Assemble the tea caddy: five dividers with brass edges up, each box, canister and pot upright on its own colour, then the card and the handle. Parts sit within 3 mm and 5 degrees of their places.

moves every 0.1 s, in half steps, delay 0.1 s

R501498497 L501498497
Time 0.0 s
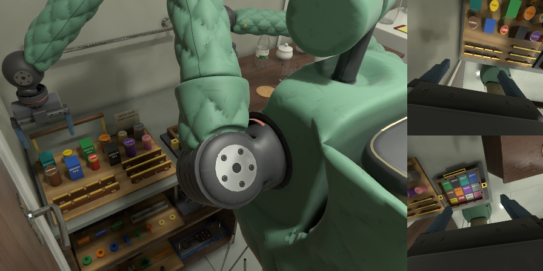C540 R521653514500600500586500552110e642615544 L401652418500600500586500552110e492513444

L500498496e490502499
Le479484477
R498496496 Le469474464
Le475480470
hold
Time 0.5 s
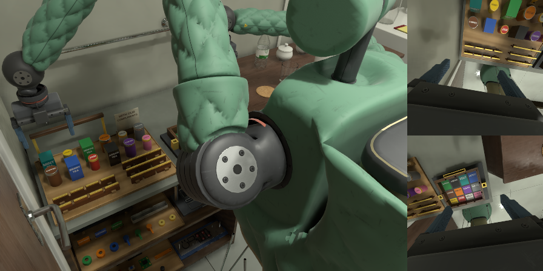C540 R521653514500600500586500552110e642615544 L401652417500600500586500552110e489508439

hold
L500498500
hold
hold
hold
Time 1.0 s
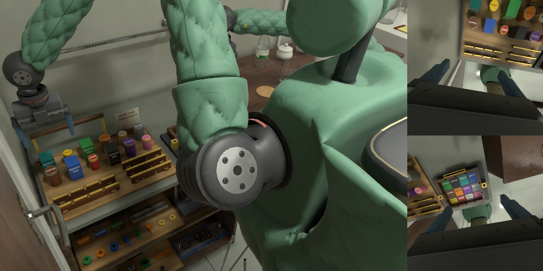C540 R521653514500600500586500552110e642615544 L401652418500600500586500552110e488507436

B499497499
B497490496
B495482493
B493475491
B491468488
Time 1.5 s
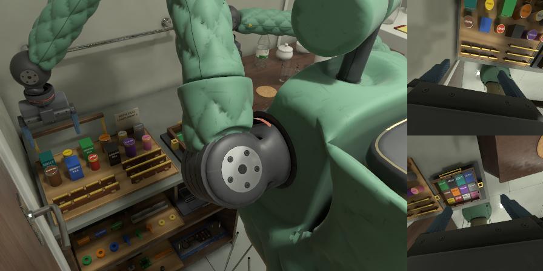C540 R527653516500600500586500550110e647615544 L406652421500600500586500550110e492506438

B489461485
B488455482
B486450480
B485446479
B484443478
